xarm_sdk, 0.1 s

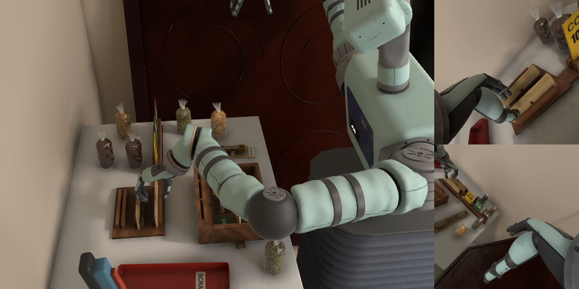R 334 -396 349, 0 0 -100, 100 0 0, 81, tips 13 -10 103, 18 89 104, 3 90 105. L 625 35 82, 5 0 -100, -100 0 -5, 31, tips 13 -18 104, 18 -61 106, 4 -61 105. Base. Camera 545 837 923, -7 -76 -65, -100 9 0
right.set_servo_cartesian([334.5, -396.1, 348.5, -179.9, -0.1, 90.1])
right.set_gripper_position(850)
right.move_thumb(12.6, -10.3, 103.3)
right.move_index(17.8, 89.0, 104.3)
right.move_middle(3.4, 89.6, 105.3)
left.set_servo_cartesian([625.1, 34.7, 82.2, -177.1, 0.0, -90.0])
left.set_gripper_position(325)
left.move_thumb(12.6, -17.6, 104.3)
left.move_index(18.1, -60.9, 105.6)
left.move_middle(3.6, -61.2, 105.4)
base.move(0.0, 0.0, 0.0)

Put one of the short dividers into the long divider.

right.set_servo_cartesian([334.5, -396.1, 348.5, -179.8, -0.2, 90.1])
left.set_servo_cartesian([626.0, 34.9, 63.2, -177.1, 0.0, -90.0])
left.set_gripper_position(228)
left.move_thumb(12.6, -21.5, 104.3)
left.move_index(18.1, -54.9, 105.6)
left.move_middle(3.6, -56.1, 105.4)
base.move(0.1, -0.1, 0.0)
